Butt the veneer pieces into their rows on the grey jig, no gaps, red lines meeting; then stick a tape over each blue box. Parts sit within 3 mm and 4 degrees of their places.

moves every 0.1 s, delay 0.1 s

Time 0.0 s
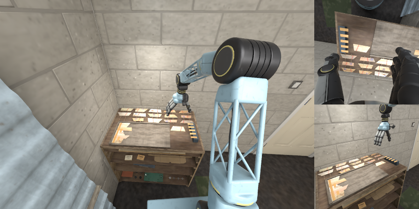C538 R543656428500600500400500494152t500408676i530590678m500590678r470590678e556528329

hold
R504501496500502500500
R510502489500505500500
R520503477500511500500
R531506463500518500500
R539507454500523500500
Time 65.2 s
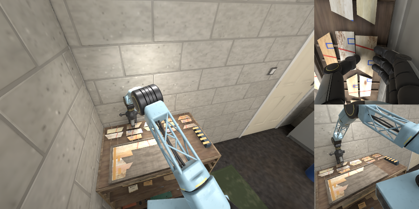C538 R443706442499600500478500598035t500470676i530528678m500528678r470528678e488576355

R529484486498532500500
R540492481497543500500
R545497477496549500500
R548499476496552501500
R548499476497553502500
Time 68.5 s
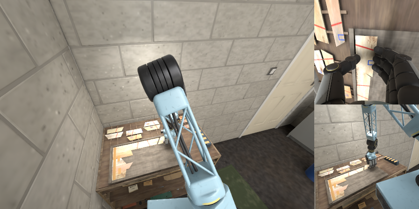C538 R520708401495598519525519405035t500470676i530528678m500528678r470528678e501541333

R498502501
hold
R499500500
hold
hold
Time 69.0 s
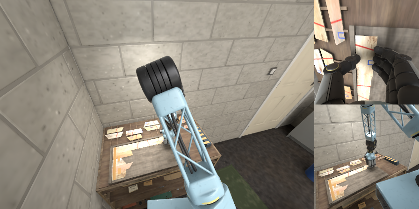C538 R519709402495598519525519405035t500470676i530528678m500528678r470528678e501542333

hold
Rt500503499i500499500m500499500r500499500
Rt500499500i500501500m500501500r500501500
Rt500497500i500503500m500503500r500502500
Rr500503500
Rr500502500
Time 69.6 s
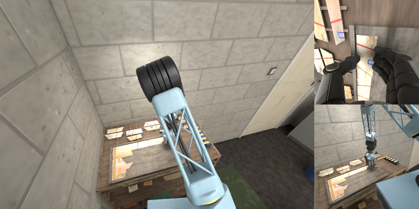C538 R518709402495598519525519405037t500469676i530530678m500530678r470529678e501542333

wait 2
R500499500
R500499502
R499499504
R499500504
R500500503
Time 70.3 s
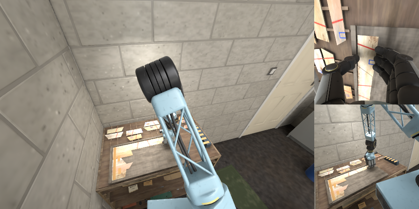C538 R518708403495598519525519405040t500467676i530531678m500531678r470531678e500542333

hold
hold
R500500498
R501498495
R502491493
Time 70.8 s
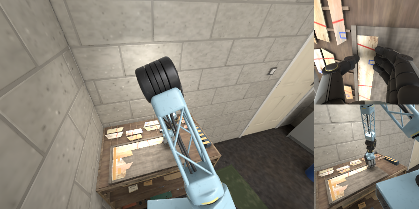C538 R518709402495598518525519405041t500467676i530531678m500531678r470531678e500542333

R502485493
R501488495
hold
R500500500
hold
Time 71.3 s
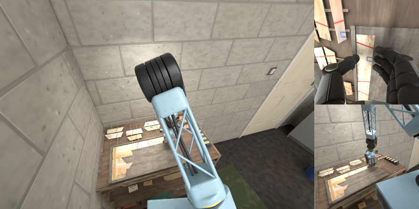C538 R519704400495598519525519405041t500467676i530531678m500531678r470531678e501539329

hold
hold
R501497505499493500500t500504500i500496500m500497500r500497500
R502494511499484500500t500505500i500495500m500495500r500495500
R504493522499471499500t500505500i500495500
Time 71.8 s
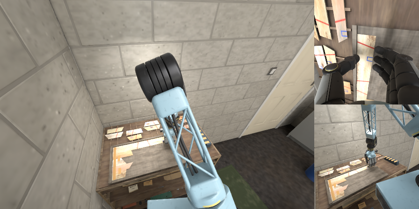C538 R519703402494598518532519407038t500469676i530529678m500530678r470530678e501539329

R505494529498460499500t500504500i500496500m500495500r500495500
R505496534497454499500i500499500m500499500r500499500
R505498536498451498500t500501500i500499500m500499500r500499500
R505500536499450498500t500501500i500499500
R505500536499450498500t500504499i500498500m500498500r500498500e514519527
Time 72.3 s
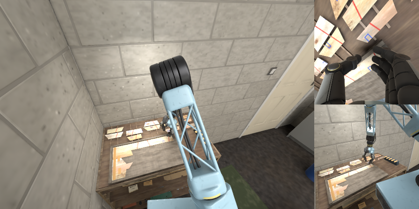C538 R521701417488599506589514456029t500473676i530525678m500526678r470525678e510543340

R505500536500450497500t500501500i500499500m500499500r500500501
R504500536501450497500m500499500r500499500
R504500535501450498500t500499500
R505500535501450498500
R504500535502450498500
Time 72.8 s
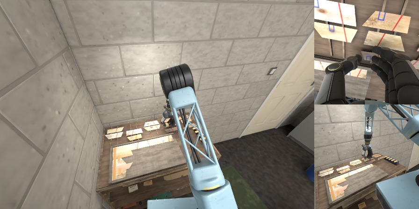C538 R524701436493600496589508544026t500474676i530524678m500524678r470524678e517553353

R503500535503450498500
R504503535503450499500
R505505534503451499500
R505508533504452500500
R504509530504455500500
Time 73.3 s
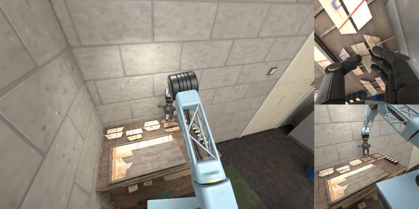C538 R526703454500600497520503598027t500474676i530524678m500524678r470524678e526564363

R503508524503466500500
R502506515502478500500
R501503506501489501500
hold
hold
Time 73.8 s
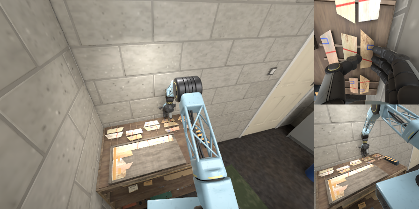C538 R528706463500600500474500597027t500474676i530524678m500524678r470524678e533571369

R499500500
R499501500
R499507501500501500500
R498513502
R498514502501501499500
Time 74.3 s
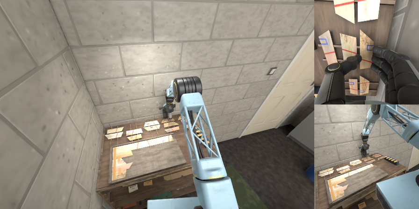C538 R527708464500600500475500597027t500474676i530524678m500524678r470524678e533571369

R500510500
R500505499
R501503500
hold
hold
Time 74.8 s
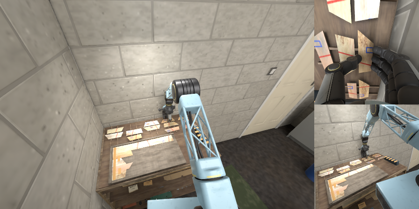C538 R527712464501600501476499597027t500474676i530524678m500524678r470524678e532574370

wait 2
Rt500501500i500498500m500499500r500498500
Rt500504500i500495500m500495500r500495500
hold
Rt500504500i500495500m500495500r500495500
Rt500504500i500496500m500496500r500496500
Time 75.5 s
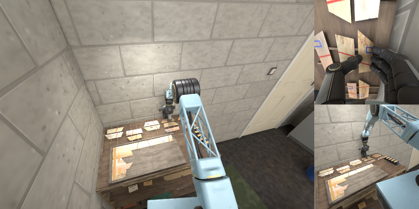C538 R527712464501600501476499597021t500477676i530520678m500521678r470521678e532574371

Rt500502500i500499500m500499500r500499500
Rt500505498i500498499m500499499r500498499
hold
R500499499
R500495500
R500489500
R499481498500498500500
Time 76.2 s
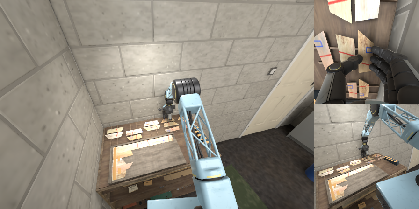C538 R527710464501600501476499597020t500477676i530520678m500520678r470520678e532574370

R496475493499493500500
R488477481499481500500
R480484468499468500500
R473492456499456500500
R470496450498450499500e499472479
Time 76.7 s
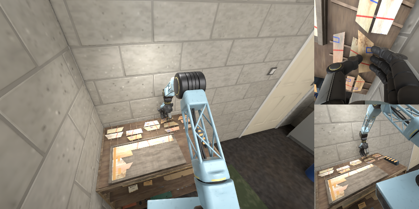C538 R521701454501600500444500583020t500477676i530520678m500520678r470520678e534563364

R468499448498448498500
R467500447499447498500
R468500447499447499500
R469499447499447499500
R468499448499447498500
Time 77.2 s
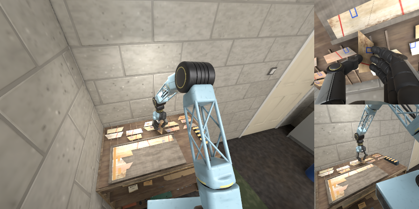C538 R504700427504600501400504501020t500477676i530520678m500520678r470520678e533549353

R468500447500447498500
R468501447500447499500
R469502447500448499500
R469505448501448499500
R469510447501448499500
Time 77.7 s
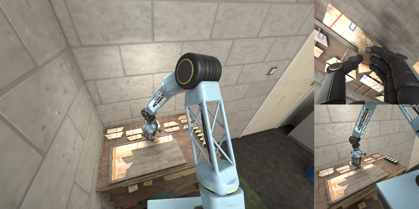C538 R487701399504600506443507418020t500477676i530520678m500520678r470520678e533540344

R470513449501449500500
R472514453500453500500
R479511465500464500500
R486508477500477501500
R494504489500489501500
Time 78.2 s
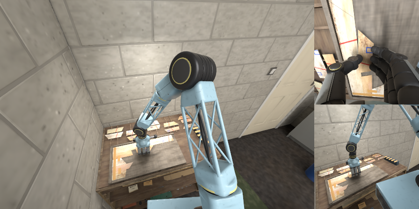C538 R473707376498600509520509402020t500477676i530520678m500520678r470520678e528539342

hold
hold
hold
R495501502
R490502502500500500500
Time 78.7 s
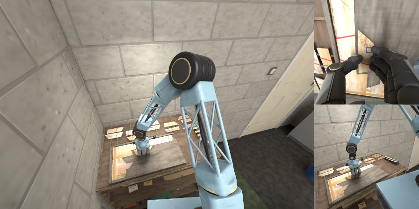C538 R472708374497600509525510404020t500477676i530520678m500520678r470520678e527539342

R488504501
R489504501
R492503501
R496501500
R499500500
